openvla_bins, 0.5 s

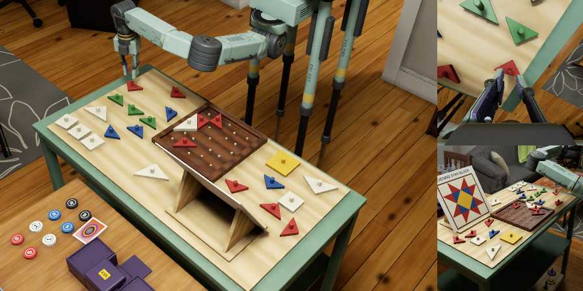R -328 -278 1913, -3 72 69, -97 -20 16, 24. Base. Camera 2038, 3 -72 -69

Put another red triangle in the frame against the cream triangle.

128 136 136 128 128 128 51 128 128 128
